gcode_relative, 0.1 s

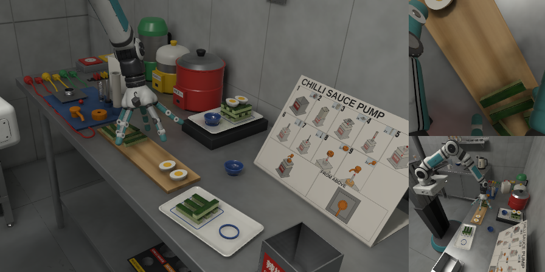R 591 72 72, -2 -31 -95, 6 95 -31, 158, tips 0 -90 147, 113 -37 129, 53 73 146, -53 73 146, -110 -36 132. Camera -75 -787 672, 64 60 -48, 70 -71 5

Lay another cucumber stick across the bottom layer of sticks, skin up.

G91 G1 X0.0 Y-0.2 Z-0.6
